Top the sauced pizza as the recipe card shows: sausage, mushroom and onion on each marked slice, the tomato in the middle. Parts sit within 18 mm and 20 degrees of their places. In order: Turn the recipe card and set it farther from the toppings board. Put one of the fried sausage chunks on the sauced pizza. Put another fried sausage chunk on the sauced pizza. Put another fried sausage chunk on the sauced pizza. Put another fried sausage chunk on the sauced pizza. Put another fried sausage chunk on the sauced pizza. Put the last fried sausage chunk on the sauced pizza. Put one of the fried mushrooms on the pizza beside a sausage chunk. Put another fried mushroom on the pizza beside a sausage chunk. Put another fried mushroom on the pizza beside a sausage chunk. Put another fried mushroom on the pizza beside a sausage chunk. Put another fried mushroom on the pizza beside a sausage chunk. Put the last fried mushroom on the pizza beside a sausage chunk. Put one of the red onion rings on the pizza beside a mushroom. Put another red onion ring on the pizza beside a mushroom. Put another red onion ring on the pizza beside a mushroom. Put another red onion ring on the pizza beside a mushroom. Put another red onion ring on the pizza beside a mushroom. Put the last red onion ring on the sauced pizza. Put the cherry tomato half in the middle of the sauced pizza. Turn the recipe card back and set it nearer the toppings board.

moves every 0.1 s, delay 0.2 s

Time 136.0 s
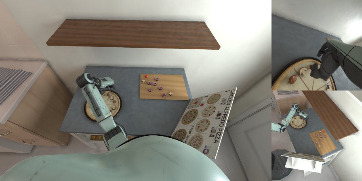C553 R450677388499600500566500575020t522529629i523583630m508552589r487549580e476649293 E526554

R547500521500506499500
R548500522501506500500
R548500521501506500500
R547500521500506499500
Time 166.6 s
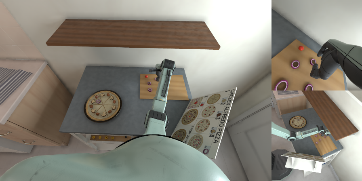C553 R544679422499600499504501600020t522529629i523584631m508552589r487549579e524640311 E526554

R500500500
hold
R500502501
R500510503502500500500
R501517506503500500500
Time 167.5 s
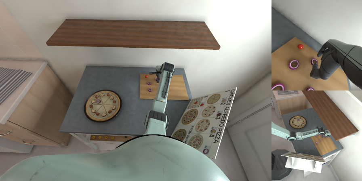C553 R545686424500600502504498600020t522529629i523584631m508552589r487549579e524640311 E526554

R500504500
hold
Rt500502500i500498500
Rt500505500i501495500
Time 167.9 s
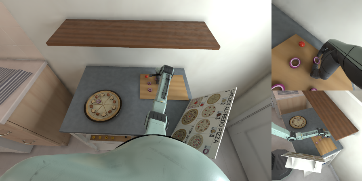C553 R545690424500600503504497600020t522529629i523583630m508552589r487549579e524641310 E526554

hold
Ri501495500
Rt500499500i499500500
Rt500499499i500498499m500500499r500500499
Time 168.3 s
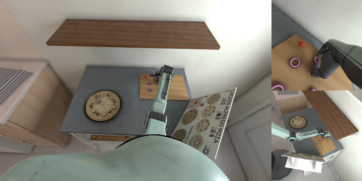C553 R545690424500600503504497600014t522532629i523579630m508552589r487549579e524641310 E526554

Rt500500499m500500496r500500496
R500498499t500502499i500497499
R500493499t500502500m500500496r500500496
R500487500t500502500m500500496r500500497
R500483501i500497500m500500496r500501497
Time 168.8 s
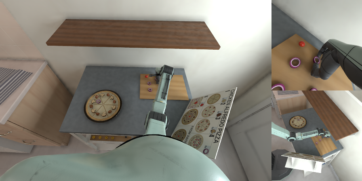C553 R545690424500600503504497600014t522532628i523578630m508552586r487549576e524641310 E526554

R500482501t500502500
R500484500m500501498r500501498
R500490500t500503499i500496499
hold
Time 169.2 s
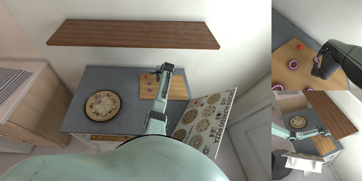C553 R545683424500600503504497600013t522533629i523578631m508552581r487549573e524640311 E526554

R500500500500500500500
hold
R499499500
R497496499498500500500
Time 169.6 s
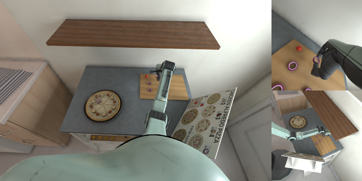C553 R545681424500600503504497600013t522534629i523577631m508553580r487550571e524640311 E526554

R494493497497499500500
R487492493498497500500
R478493487499495500500
R469495481499494500500
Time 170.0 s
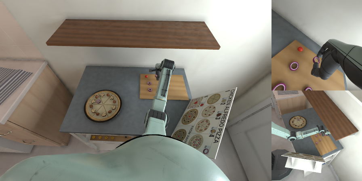C553 R543679423500600501502499600013t522534629i523577631m508553580r487550571e524639312 E526554

R461497477499493500500
R457498475500491500500
R455500474500490500500
R454501474499491501500
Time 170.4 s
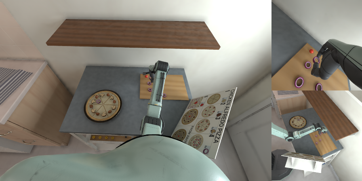C553 R528677414500600500493500600013t522534629i523577631m508553580r487550571e519645306 E526554

R453501473499491501500
R453500473499490501500
R453500473499490501500
R453500473499491500500
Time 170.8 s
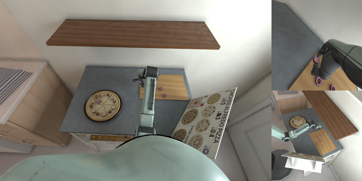C553 R508677403500600501479499598013t522534629i523577631m508553580r487550571e511652296 E526554

R453501473499491500500
R454501473499490501500
R454500473499490501500
R453500473499491501500
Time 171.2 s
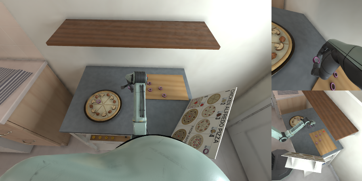C553 R488677391501600500465500594013t522534629i523577631m508553580r487550571e505656288 E526554

R454501473499491501500
R454500474500490501500
R454500474500490501500
R454500473499491501500
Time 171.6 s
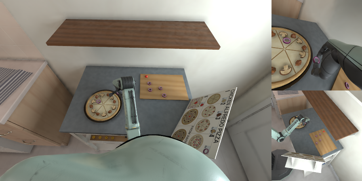C553 R467677379501600500452500588013t522534629i523577631m508553580r487550571e500659280 E526554

R454501473499491501500
R455502474500491500500
R458504476500492500500
R465509479499493501500
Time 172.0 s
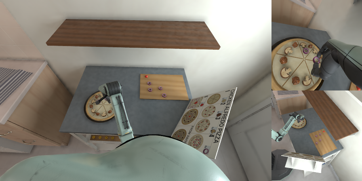C553 R446677367500600500440500580013t522534629i523577631m508553580r487550571e495660275 E526554

R473514484499494501500
R484518491500496501500
R494520497
R499516499
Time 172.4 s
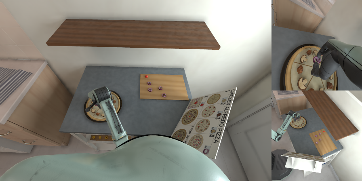C553 R432682358501600500432501574013t522534629i523577631m508553580r487550571e492661272 E526554

R500511500t501502500
R500506500t500501500i500499500
R501503500t500499500i500501500
hold
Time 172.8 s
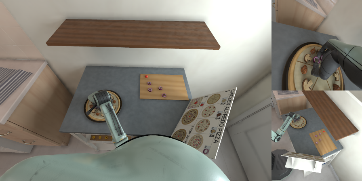C553 R431688358500600500432500573013t523534629i523577631m508553580r487550571e493662269 E526554

Ri500501500
Rt500499500i500501500
Rt500497500i500502500
R499499500t500497500i500503500
R500495500
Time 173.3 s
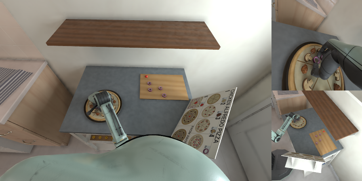C553 R432688358500600500432500573015t522532629i523579631m508553580r487550571e494662268 E526554

R501490500t500501500m500500501r500500501
R503482501m500499505r500499504
R508476504t500499500i499502500m500499506r500499506
R524479509m500500506r500499506
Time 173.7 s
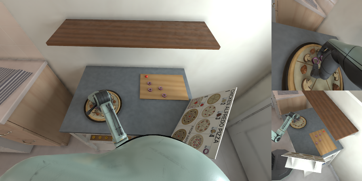C553 R432686358500600500432500573019t522530629i523582631m508553580r487550572e493662269 E526554

R539486515m500500504
R547492518i500501499r500500502
R550496519m500500502r500500501
R551499519r500500501
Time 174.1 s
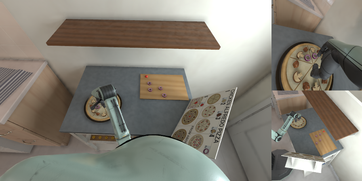C553 R442678362500600500432500573020t522529629i522584631m508553588r487549578e495661273 E526554

R551501519
R551501520
R551500520
R551500519
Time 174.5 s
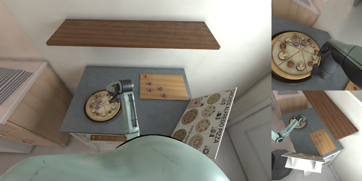C553 R464677370499600500432500573021t522529629i523584630m508552589r487549580e500660277 E526554

R551500519
R550499519
R551499519
R551500520
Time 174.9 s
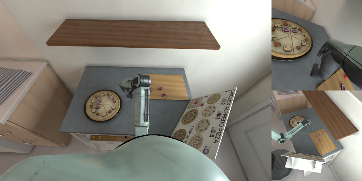C553 R487677379499600500432500573021t522529629i523584630m508552590r487549580e507658284 E526554

R550500520
R548501518
R546501517
R539503514
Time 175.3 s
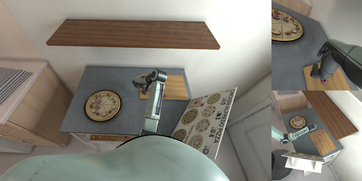C553 R507677387499600500432500573021t522529629i523584630m508552590r487549580e516653292 E526554

R530504511
R519505507
R510505504
R504504502
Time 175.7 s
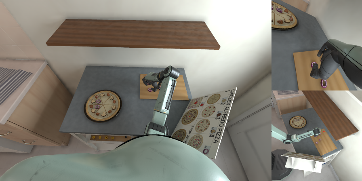C553 R527678394499600499432500573021t522529629i523584630m508552590r487549580e524649299 E526554

hold
hold
hold
R498509502501500501500
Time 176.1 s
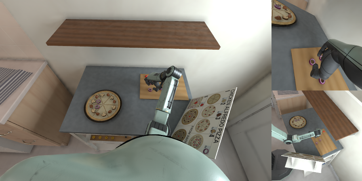C553 R530680395500600500432500573021t522529629i523584630m508552590r487549580e525648300 E526554

R496518503503500502500
R497520502502500502500
R498518501
R499514500
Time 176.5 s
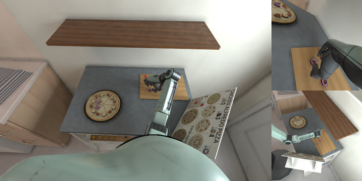C553 R528685396498600502432497573021t522529629i523584630m508552590r487549580e525649299 E526554

R500509500
R500503500
R500501500
hold
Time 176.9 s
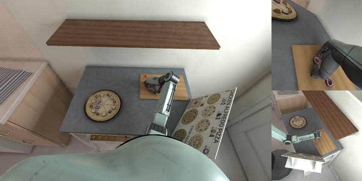C553 R528690396498600502432497573021t523529629i523584630m508552590r487549580e524649298 E526554

Rt500502500i500499500
Rt500505500i501495500
hold
Ri501495500
Ri500495500
Rt500498500i500499500
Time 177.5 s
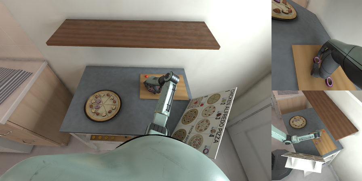C553 R528690396498600502432497573015t522533628i523580630m508552590r487549580e524649298 E526554

R500500500t500500499i500499499m500500496r500500497
R500497500r500500496
R500493500t500503499i500497499m500500496
R500487500m500500496r500500497
R500484500t500502500m500500496r500500497
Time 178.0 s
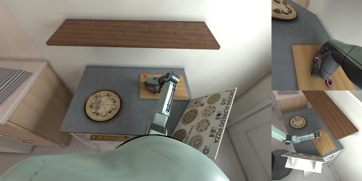C553 R528690396498600502432497573014t522532628i523578630m508553586r487549577e524649297 E526554

R500483500t500502500m500500496r500500497
R500484500i500497499r500501497
R500490500
Rt500502499r500501499
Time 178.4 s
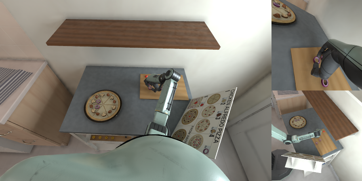C553 R528683396498600503432497573013t522533628i523578630m508553582r487549573e524649299 E526554

hold
hold
R497497499499499499500
R493493497498498498500
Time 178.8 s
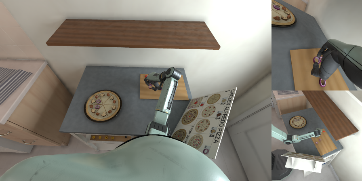C553 R528681396498600502432497573013t522534629i523578630m508553581r487550571e525648299 E526554

R485492493498496498500
R476493488499493499500
R466495483499490500500
R459497479499488500500
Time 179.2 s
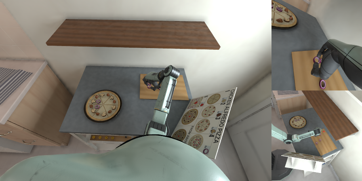C553 R525678395500600500429500571013t522534629i523578630m508553581r487550571e523648300 E526554

R455499477500486500500
R452500475500485501500
R451500475499485501500
R452500476499486500500
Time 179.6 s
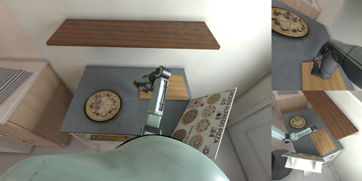C553 R508677386501600500418500557013t522534629i523578630m508553581r487550571e517652295 E526554

R451500476499486501500
R451500476500485501500
R452500475500485501500
R452500475499485501500
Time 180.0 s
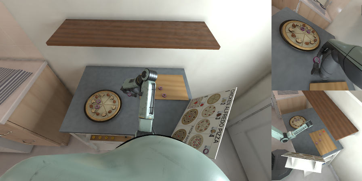C553 R486677375501600500407501538013t522534629i523578630m508553581r487550571e509655291 E526554

R451500476499486501500
R452501476499486501500
R453502476499486501500
R455504477500486501500
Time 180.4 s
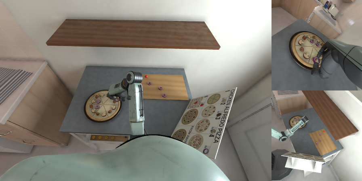C553 R464677364501600500401501516013t522534629i523578630m508553581r487550571e502656287 E526554

R461509480500488501500
R469513485500491501500
R482518492500495501500
R494520497
